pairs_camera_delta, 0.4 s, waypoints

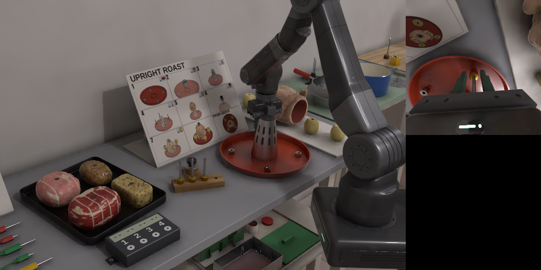R 206 -9 1655, -2 89 45, 91 -16 37, 32. Camera 763, 2 -89 -45

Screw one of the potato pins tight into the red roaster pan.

position x=+0 y=+0 z=+0 rotation rx=-0.1 ry=+0.4 rz=+0.2 grip=-15
